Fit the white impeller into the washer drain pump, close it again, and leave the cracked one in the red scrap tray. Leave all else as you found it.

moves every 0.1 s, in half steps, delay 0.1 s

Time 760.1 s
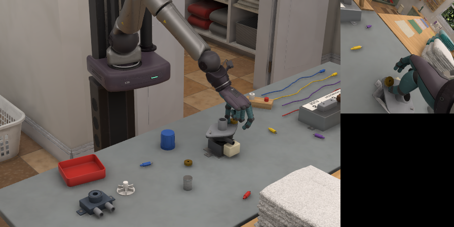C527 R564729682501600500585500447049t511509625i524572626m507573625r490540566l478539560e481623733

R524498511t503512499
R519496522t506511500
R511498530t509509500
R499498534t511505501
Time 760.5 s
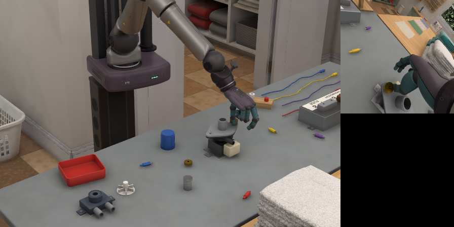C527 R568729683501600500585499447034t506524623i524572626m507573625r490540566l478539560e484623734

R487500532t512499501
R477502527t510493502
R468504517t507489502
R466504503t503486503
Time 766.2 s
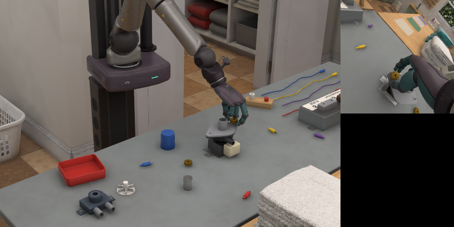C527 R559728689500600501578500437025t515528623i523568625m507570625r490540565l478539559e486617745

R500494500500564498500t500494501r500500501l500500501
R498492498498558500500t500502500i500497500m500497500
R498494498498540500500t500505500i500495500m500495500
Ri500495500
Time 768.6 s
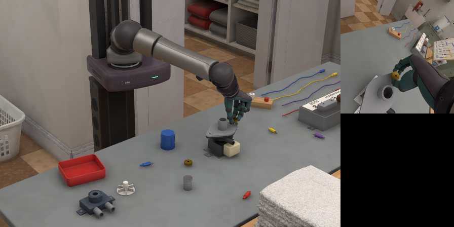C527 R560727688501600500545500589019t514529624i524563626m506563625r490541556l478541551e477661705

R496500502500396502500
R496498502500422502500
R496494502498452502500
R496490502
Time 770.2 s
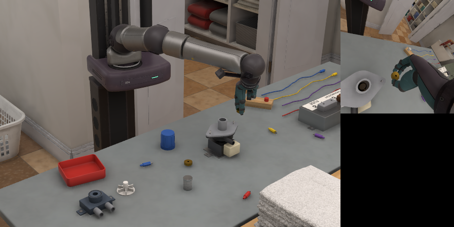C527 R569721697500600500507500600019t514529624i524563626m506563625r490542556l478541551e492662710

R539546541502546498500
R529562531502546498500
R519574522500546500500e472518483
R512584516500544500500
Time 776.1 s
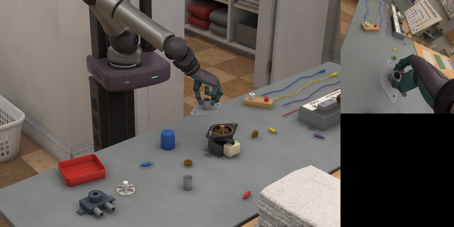C527 R533718701500600500599500517025t515526624i524566625m507566625r490541557l479541552e437626729

R475614533
R486612518
R492594510
R496570504
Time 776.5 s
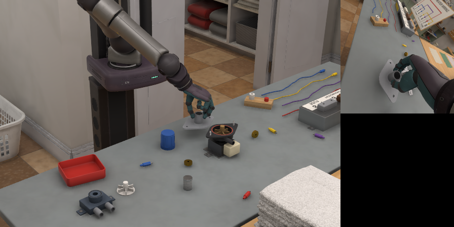C527 R530735706500600500599500517025t515526624i524566625m507566625r490542557l478542551e437631723

R498542504
R498520502
hold
hold
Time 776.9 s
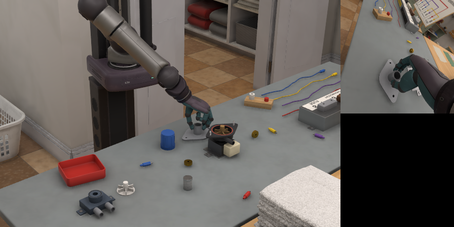C527 R529745706500600500599500517025t515526624i524566625m507566625r490542557l478542551e438636718

hold
Rt501507499i500496500m500497499
R500496502t500501500i500500501m500499500
R500480502t500498500i500502500m500502500
R500460502t500496500i500504499m500504500
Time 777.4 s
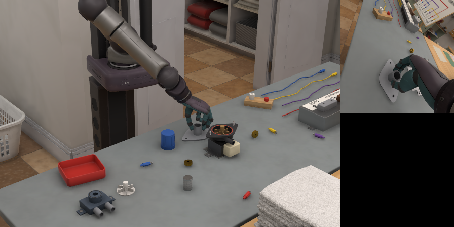C527 R529745706500600500599500517026t515525624i524566626m507567625r490542557l478542551e438636718

R498428502t500492500i500509499m500510500r500500502l500499501
R498406502r500500504l500498504
R498408502t500496500m500505500r500499503l500499503
R500428502r500498506l501499505
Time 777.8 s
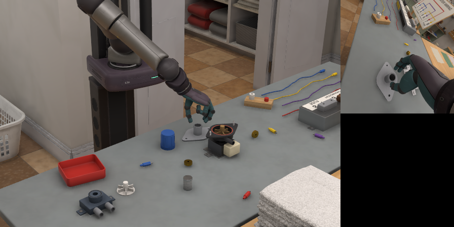C527 R529733706500600500599500517043t515517625i524575625m507576626r490542559l478540554e436628726

R500458502r500499505l501499504
Rr500499505l501499504
hold
hold
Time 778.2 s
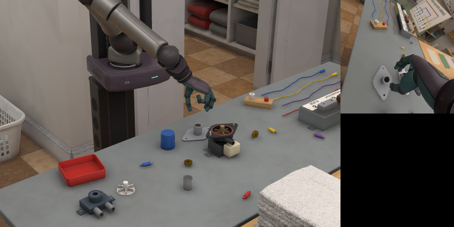C527 R529725706499600500598501517044t515517624i524576625m507576625r490540565l479539559e435626729

R498498502
Rt500497500i499505501m499495498
Rt500488501i497514502m498480487
Rt500478500i495523500m499472471
Rt500475498i494523497m500474458
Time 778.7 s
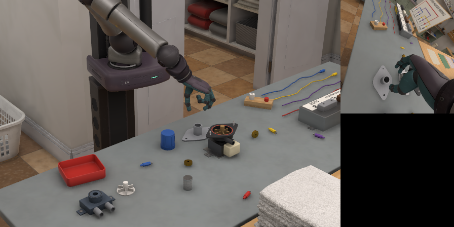C527 R529725706500600500599500517049t515510625i522586627m505563617r490540566l479539559e435626729

Rt500482498i494515497m502487464
Ri496507498m501496482
Rm500499494
Rm500500497
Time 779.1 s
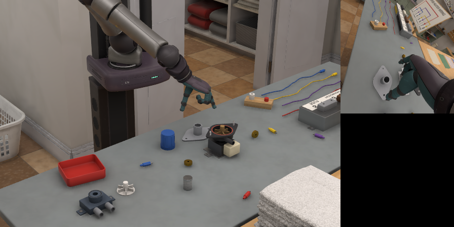C527 R529725706500600500599500517071t515488623i515605624m506543577r490540566l479539559e435626729

Rt500510501i500495501
R502496498t500517501i500488501
R504490494t500515501i500488501
R506488492t500513500i500492499
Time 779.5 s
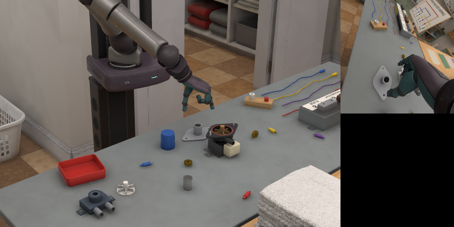C527 R530725706500600500599500517054t515500624i515595626m506543575r490540566l479539559e435626729

R508486490t500514500i500491499
R512488486t500514500i500489500
R517490478t500512500i500488500
R521492469t500510500i500488500
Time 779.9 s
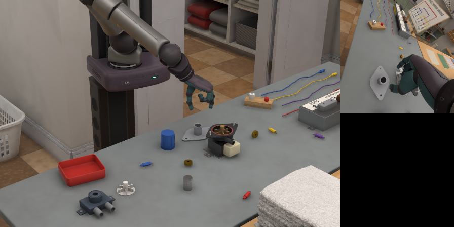C527 R532723703500600500599501517029t515518624i515581625m506543575r490540566l479539559e437626728

R525492467t500508500i500488500
R527492465500500498500t500498500i500498500
R527494463t501504499i501493499m500500498r500501499l500500499
R529496459t501500500i500498500m500500499r500501500l500500501
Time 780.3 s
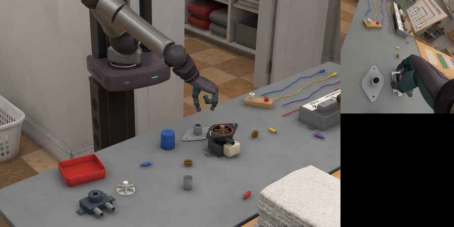C527 R536722697500600500599500517020t515522624i516572625m506543574r490540566l479539559e440629724

R531496459t500507499i500492499m500500499r500500499l501500500
R531498459t500502500i499498500m500500501r500500501l500500501
R529500461t500503499i500497499
R527500463t500498500i500502500
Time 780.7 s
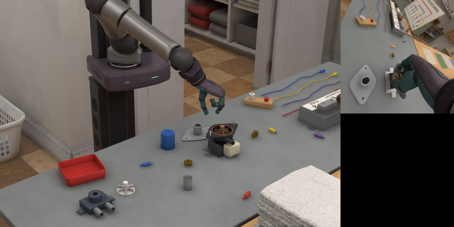C527 R542722690500600500598500517013t515527624i515566625m506543574r490540566l478539560e445632720

R527500463t500503500i500496500m500500499r500500499l501500499
R525500465t501508498i501491498m500500497r500500497l501500497
R523500469t501513497i502487497
R519502475t499497501i499504501m500500502r500500501l500500501
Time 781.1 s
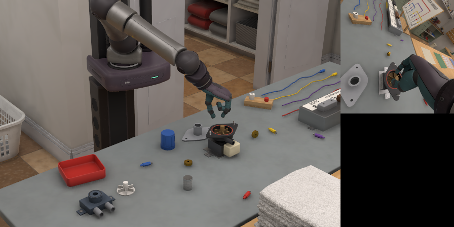C527 R547722683500600500598500517002t516534622i517558623m506543571r490540564l479539557e450636716

R514502482t499492502m500500502l500500502
R510502486m500500502
R508502488
R506500492m500500501
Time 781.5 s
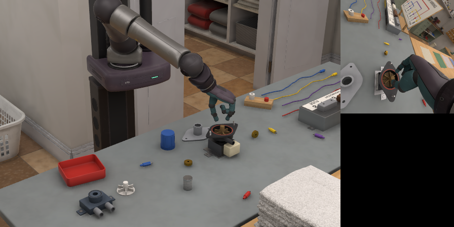C527 R549723680500600500599500517013t515527624i515566625m507543574r490540566l479539559e452638714

hold
hold
hold
R498510502
R498524502
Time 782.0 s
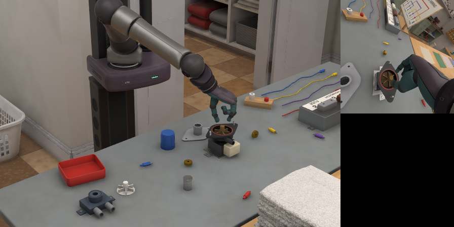C527 R549723680500600500599500517014t515526624i515567625m507543575r490540566l479539559e453638714

R498540502
R500548502
R498546502
R500536504t500504500i500495500
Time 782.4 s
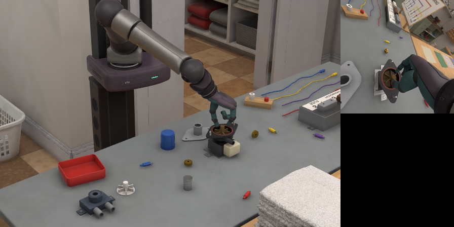C527 R549730680500600500599500517014t515526624i515567625m507543575r490540566l479539559e453642712

R498522504
R500508502500498500500t500504500i501494500
Rt500504500i501494500
Rt500499500i501495500
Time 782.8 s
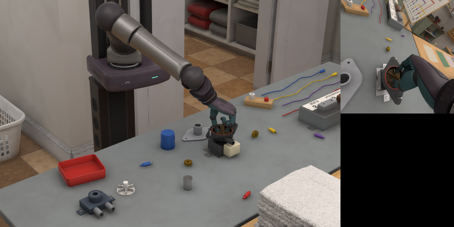C527 R549733680500600500598500518008t515529624i516561626m507543575r490540566l479539559e453643711

Ri501494500
R498500502t499502499i500497499
Rt501518495i502484494m500500498r500500499l500500499
Rt503531488i505472486m500500497r500500497l501500497
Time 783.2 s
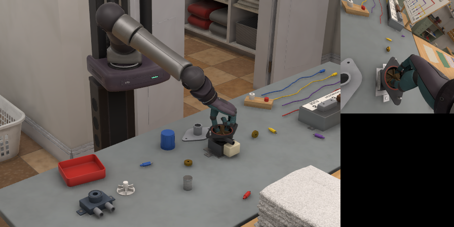C527 R550733680500600500598500518006t515529624i516558626m507543574r490540566l479539559e454644711

Rt503527491i505476489m500500497
Rt501518494i503482492m500500497r500500497l501501497
Rm500500497r500500497l501501497
Rm500500497
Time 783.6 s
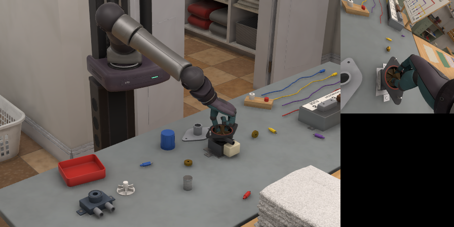C527 R549733680500600500598500518004t516532624i516558625m507544570r490540562l479540555e453644711

Rm500500497r500500497l500500498
hold
R498492502m500500497r500501497l500500498
R498486502
R498478502m500500497r500501498l500501498
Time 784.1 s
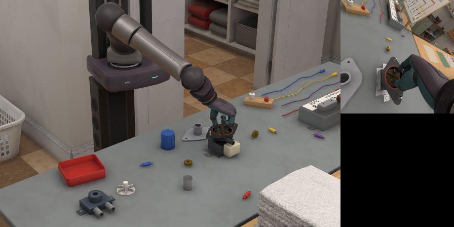C527 R549733680500600500598500518004t516532624i516558625m507544567r490541558l479540553e453643711

R498470502t501521492i504478490m500500497r500501499
R498454502t502525490i505474488m500501498l500501499
R492440498t503529488i506471485m500501498r499501499l500501499
R464430491t505532486i505467482r499501499
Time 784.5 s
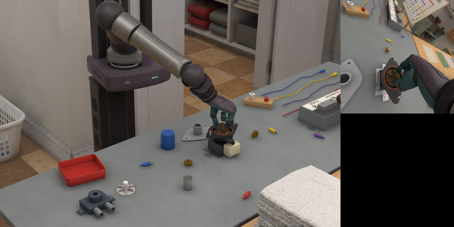C527 R549728680500600500598500518003t514533624i517558625m507544563r490542557l478541551e453640713

R431434478t504525490i504474487
R399448467t503517495i503482493m500501499r500501499
R381464461
R371480457500500500500t504519494i503480492
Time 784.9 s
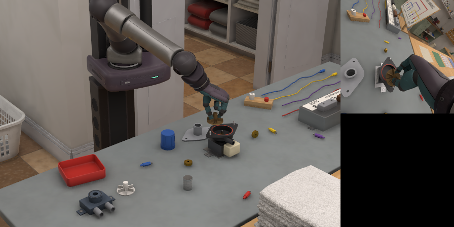C527 R540719677500600500598500518004t514532624i517557625m507545562r490542556l478542550e446636716

R369490457t503518494i503482493
R369496457m500499501e424514516
R369498457
R369500457
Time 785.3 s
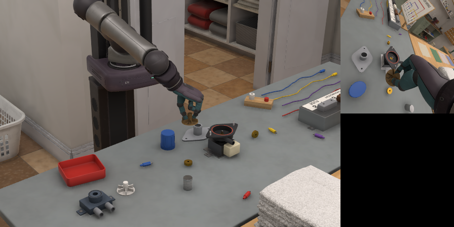C527 R518716669500600500598500518005t515532624i516558625m507546562r490543555l478542550e432636720

R367500455
R367500455
R369500457
R369500457
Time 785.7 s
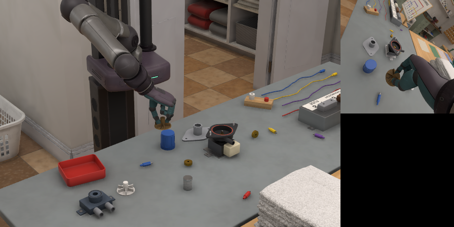C527 R493716660501600500598499518004t515532624i516558625m507545563r490543555l478542550e419641723

R369498457
R369498457
R369498457
R369502457
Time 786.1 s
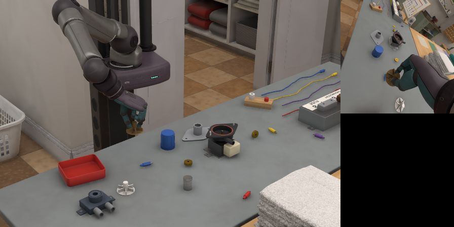C527 R473716653501600500598499518004t515532624i516558625m507545563r490543555l478542550e414644724

R371508457
R373520459t504520493i504480491e478556483
R379534461
R393558467t504523491i504476489
